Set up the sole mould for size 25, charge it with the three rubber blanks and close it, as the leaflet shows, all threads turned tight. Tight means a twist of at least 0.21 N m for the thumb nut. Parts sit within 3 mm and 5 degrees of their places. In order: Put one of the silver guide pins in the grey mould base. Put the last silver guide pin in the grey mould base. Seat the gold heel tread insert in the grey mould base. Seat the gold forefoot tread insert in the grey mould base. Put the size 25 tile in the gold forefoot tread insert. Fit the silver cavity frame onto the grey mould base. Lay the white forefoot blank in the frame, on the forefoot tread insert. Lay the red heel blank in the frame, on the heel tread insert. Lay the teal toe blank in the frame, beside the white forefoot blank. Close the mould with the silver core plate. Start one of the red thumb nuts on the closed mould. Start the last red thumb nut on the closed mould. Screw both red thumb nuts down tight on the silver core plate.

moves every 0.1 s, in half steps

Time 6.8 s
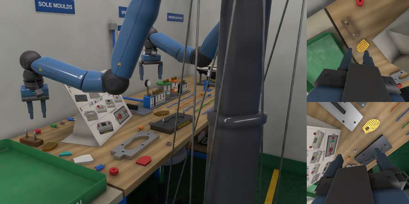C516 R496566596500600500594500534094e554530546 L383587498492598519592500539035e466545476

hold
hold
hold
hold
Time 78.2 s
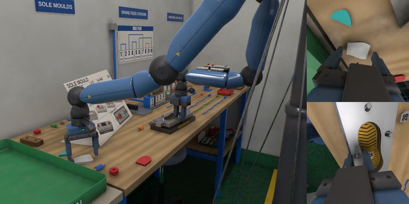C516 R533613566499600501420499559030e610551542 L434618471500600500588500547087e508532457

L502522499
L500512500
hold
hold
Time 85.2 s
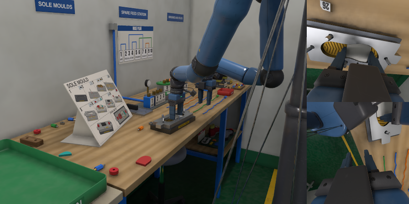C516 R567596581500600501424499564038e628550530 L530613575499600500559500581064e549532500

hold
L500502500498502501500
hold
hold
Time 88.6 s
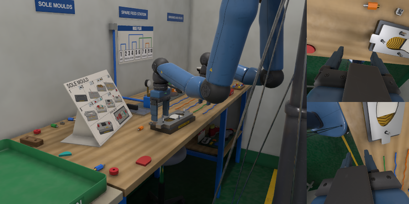C516 R567596581500600501424499564038e628550530 L506598526500600500557500582082e551549463

L463506384
L463506384498498501500
L465506383498496501500
L465508383500496500500
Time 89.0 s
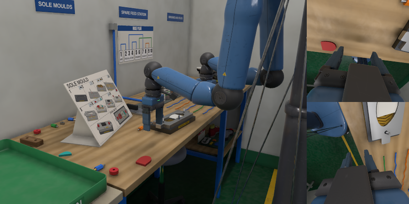C516 R567596581500600501424499564038e628550530 L498599500500600500554500584082e558551450

L467508385500496500503
L471514392498496501500
L477524405498496501500
L480534425498496501500
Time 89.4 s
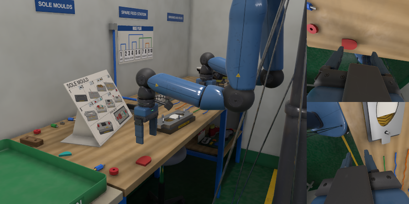C516 R567596581500600501424499564038e628550530 L493602480500600500552499585082e565551445

L485540444498498501503
L491542465
L496542485
L498532494
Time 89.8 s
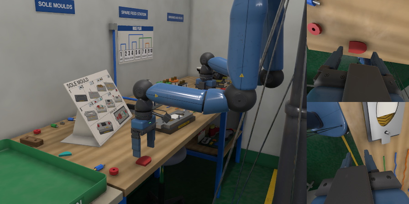C516 R567596581500600501424499564038e628550530 L491612471501600500551500586085e566551445

L499520498
L500510500
L500504500
hold
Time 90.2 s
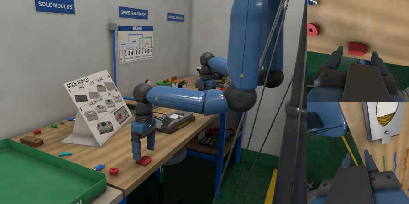C516 R567596581500600501424499564038e628550530 L491614471500600500551500586085e566551445

hold
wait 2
L502512501500498500500
L502526501
L502528501
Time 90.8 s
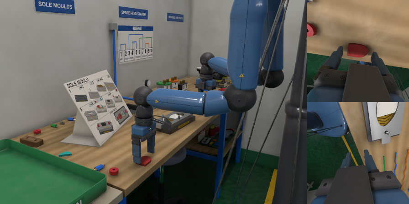C516 R567596581500600501424499564038e628550530 L491618471500600500551500586085e566551445

L502522501501500502500
L502512499
L500504500
L500500500
L500500500500500500469
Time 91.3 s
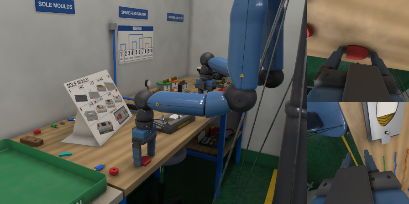C516 R567596581500600501424499564038e628550530 L491620471500600500551500586085e566551445

hold
hold
hold
hold
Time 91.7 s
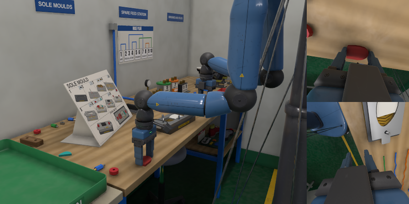C516 R567596581500600501424499564038e628550530 L491620471500600500551500586062e566551445

hold
hold
hold
L500492500500500500492
L500482500
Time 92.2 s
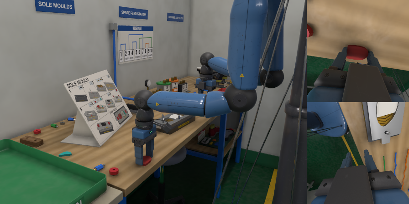C516 R567596581500600501424499564038e628550530 L491620471500600500551500586061e566551445

L502468499
L502456499
L504446501500506500500
L507440502500516500500
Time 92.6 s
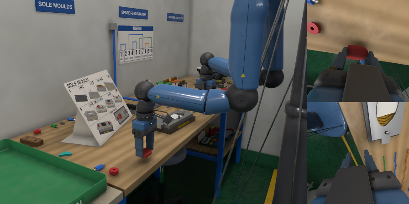C516 R567596581500600501424499564038e628550530 L492610471499600500552501585061e567551445

L511446503500528500500
L518456504499540498500
L526470503499556498500
L531482506500566500500
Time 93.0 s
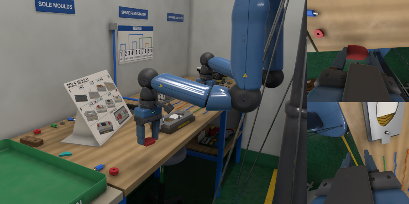C516 R567596581500600501424499564038e628550530 L496600472500600500576500565061e570551443

L533490508502572499500
L535494507500576500500
L537496507500576500500
L537496507500576500500
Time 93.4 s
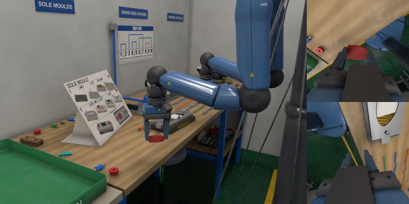C516 R567596581500600501424499564038e628550530 L503599474500600500599500514061e575550440

L535496507500578500500
L535496507500578500500
L535496507502576499500
L537496507502576499500
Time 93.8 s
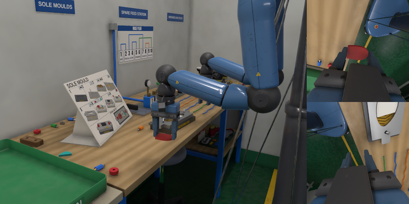C516 R567596581500600501424499564038e628550530 L511598475500600501590500456061e581548436

L535496505500574500500
L531496506500570500500
L526496505500558500500
L520496505500544500500
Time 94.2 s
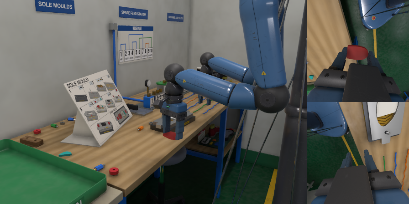C516 R567596581500600501424499564038e628550530 L517597476500600501560501420061e584547432

L513498503500532500500
L509500502500520500500
L504500501
hold
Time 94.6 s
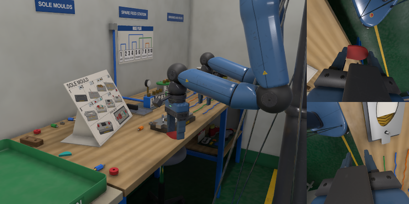C516 R567596581500600501424499564038e628550530 L520597477500600500541500409061e585546430

hold
B502500497
B507498487
B515495472
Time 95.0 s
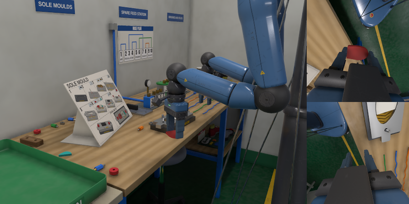C516 R569595583499600502425498566038e628550530 L519597480500600501539501408061e583546431

B523493458
B529491447
B533489438
B536488432
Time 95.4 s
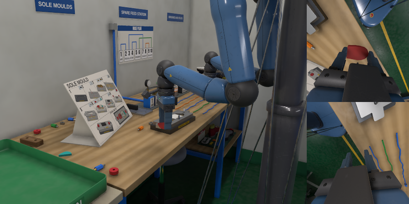C516 R577596600500600501438499578038e627550536 L510597507500600501523501403061e567546445

L503498501500502500500 B537488430
B536488431
L503498498500500500500 B534489435
B530490442
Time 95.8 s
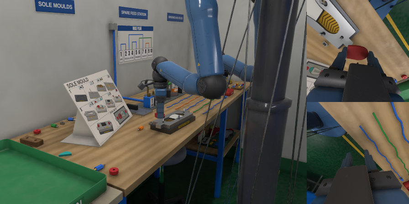C516 R590596614500600501453499588038e627550544 L507597535500600500504500400061e549546467

B525492451
B519494464
B512497478
hold
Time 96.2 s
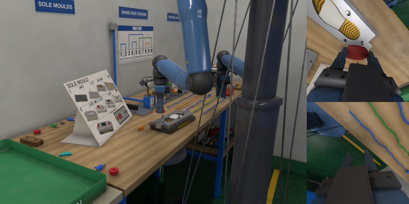C516 R599596623500600501464499593038e628550548 L508597555500600500492500400061e542546481

hold
hold
hold
hold
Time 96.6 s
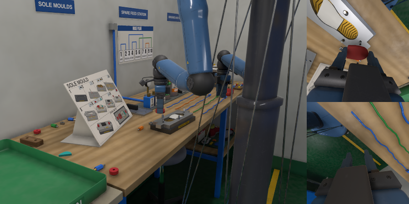C516 R599595621500600502464499593038e628550548 L508597552500600501492501400061e542546481

hold
L505502509500508500500
L514504512500518500500
L527506516500532500500
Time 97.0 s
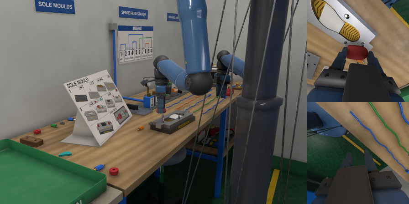C516 R599596623500600501464499593038e628550548 L510597555500600500483500401061e541547481

L536510523500546500500
L539514529500552500500
L539514532500550500500
L531516526499538499500
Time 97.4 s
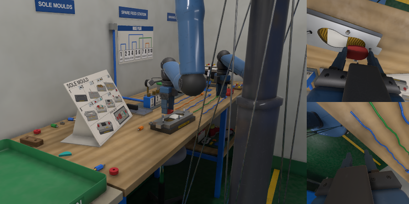C516 R599596622500600501464499593038e628550548 L518600561500600500448500415061e535548483

L518520516500526497500
L508522506501512499500
L503520500
L501518499
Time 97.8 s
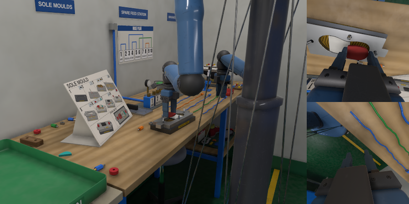C516 R599596622500600501464499593038e628550548 L520605563500600500441500419061e533548484

L500514500500500500500
hold
hold
L500500500
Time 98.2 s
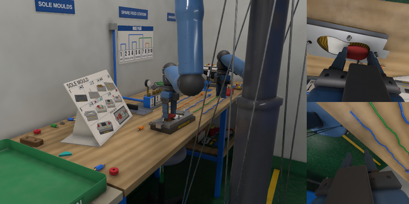C516 R599596622500600501464499593038e628550548 L520607563500600500441500419061e533548484

hold
hold
hold
hold
L500498497
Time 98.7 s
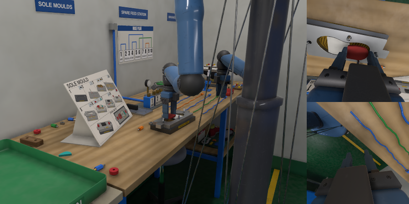C516 R599596622500600501464499593038e628550548 L520607563500600500441500419061e533548484

hold
hold
hold
L500502500
L500504497
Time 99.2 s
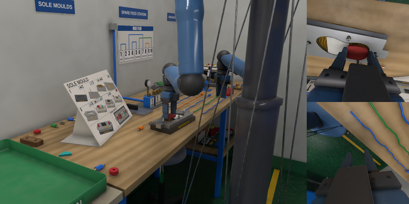C516 R599596622500600501464499593038e628550548 L520607562500600500441500419061e534548484

L497504494
L497504494
L499506496500502500500
L500508497
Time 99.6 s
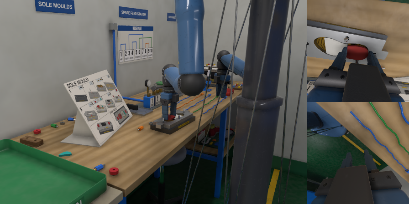C516 R599596622500600501464499593038e628550548 L520608561501600500440500420061e534548483

L500508497
L500506500
L500506500
L500508500
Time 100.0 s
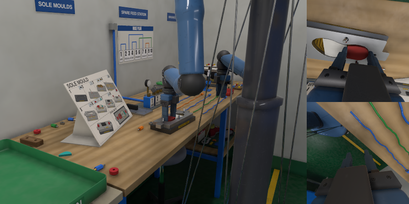C516 R599596622500600501464499593038e628550548 L520610561500600500440500420061e534548483

hold
L500502500
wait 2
L500500500501500499510
L500500500501500499507
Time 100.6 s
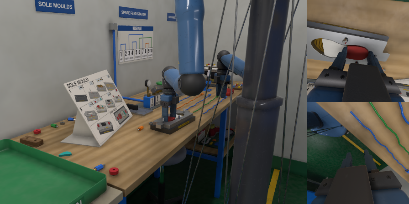C516 R599596622500600501464499593038e628550548 L520610561501600500440501420061e534548483

hold
hold
hold
hold
L500496500
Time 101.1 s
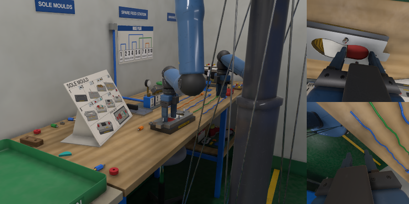C516 R599596622500600501464499593038e628550548 L520610561501600500440501420068e534548483

L500490500
L500482500
L500472500
L496468498500496500500
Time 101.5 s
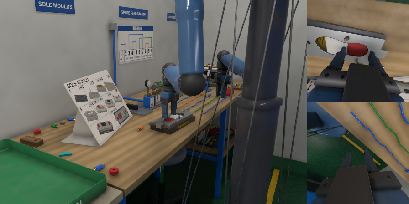C516 R599596622500600501464499593038e628550548 L519606561501600501441501419068e534548482

L489468500500492500500
L473474504500484500497
L450484506500470500497
L428492508500456500500
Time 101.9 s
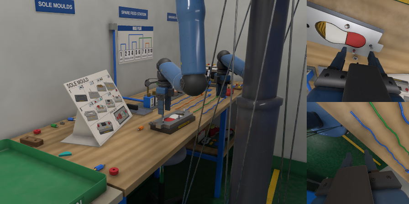C516 R599596622500600501464499593038e628550548 L511601562501600501456501410065e536548485

L405498511500444500500
L395502506500434500496
L395500498500428500500
L406496485500424500500
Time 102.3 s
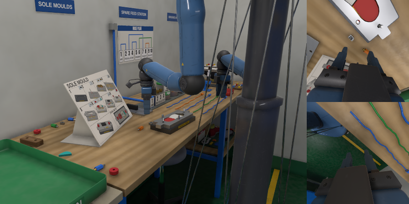C516 R599596622500600501464499593038e628550548 L489601562502600502506502400061e537550497

L417494471500424500500
L427490459500424500495
L439486451503422500500
L446484444503422500500
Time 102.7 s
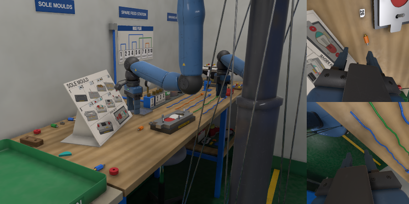C516 R599596622500600501464499593038e628550548 L474598553501600505560503420056e536551502

L448486439501422501500
L446486441501422501496
L446486441500424500500
L448486437500424500500
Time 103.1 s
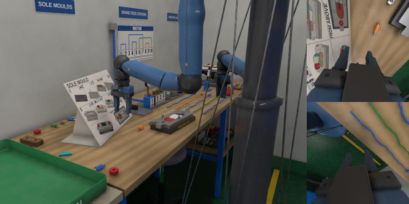C516 R599596622500600501464499593038e628550548 L462595540498600506595504468052e535551504

L448486428501424501500
L451486417500424503497
L455488407499424501500
L457490397499424501500
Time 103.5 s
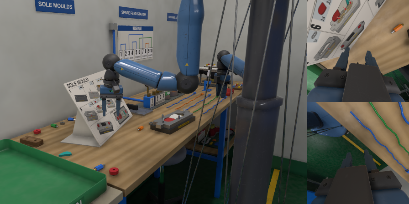C516 R599596622500600501464499593038e628550548 L451592520494600504597504526049e533551506

L457492389499424501500
L457494386499424501500
L457494389499424501500
L454498397497424500500
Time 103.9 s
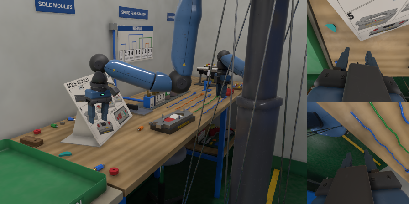C516 R599596622500600501464499593038e628550548 L442591496492600500566505575049e525551506

L447504413499424499500
L436514436500424497497
L426524460502424496500
L421532481502428496500
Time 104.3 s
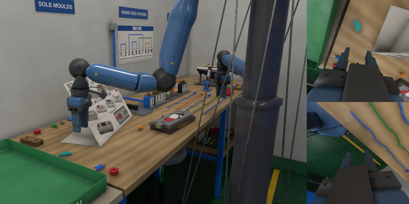C516 R599596622500600501464499593038e628550548 L427595483496600498514503599046e509549502

L422540497503434494500
L431548506504444496500
L446554507504456499500
L466552505503472500500
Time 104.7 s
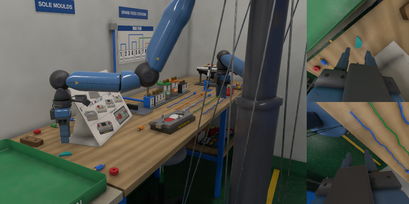C516 R599596622500600501464499593038e628550548 L414606484500600500475500597046e493543499

L484548504501486501500
L494538503
L499526501
L499514501
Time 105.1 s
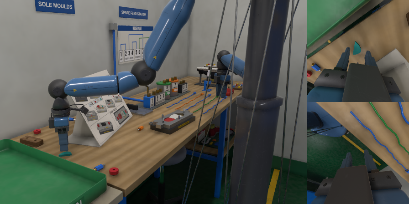C516 R599596622500600501464499593038e628550548 L412614484500600500472500596046e490541499

L501506501500500500500
L500500500
L500498500
hold
L500506500
